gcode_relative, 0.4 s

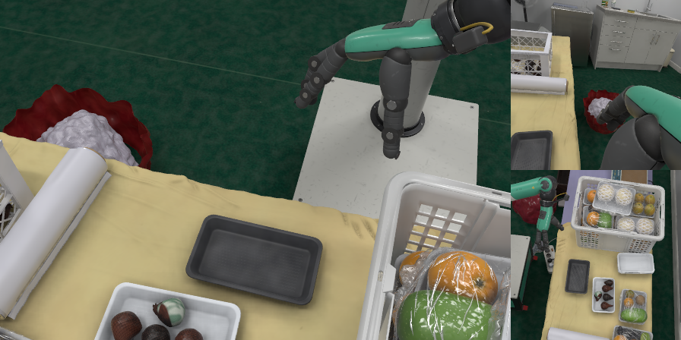R 485 -129 220, 33 -15 -93, -44 -90 -1, 119, tips 21 -14 152, 30 130 154, 6 130 155. Camera 984 -121 750, -58 -16 -80, -27 96 0

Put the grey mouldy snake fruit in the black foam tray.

G91 G1 X0.0 Y0.0 Z0.0 A0.0 B0.0 C0.0 S84.6
M100 (index) -8.3 0.0 -1.1
M100 (middle) 2.2 -73.7 -50.9
